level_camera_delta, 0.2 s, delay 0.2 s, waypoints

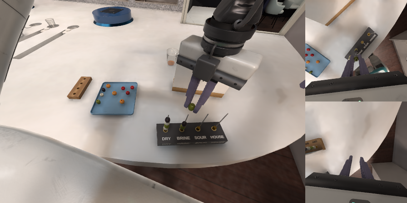R 552 266 287, 0 100 0, 83 0 -55, 30. L 115 256 196, 0 100 0, 76 0 -66, 18. Base. Head 20 51. Camera 443, 0 77 63, 100 0 0

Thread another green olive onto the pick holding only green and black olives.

R500500500 L501523501500500500495 B500500500
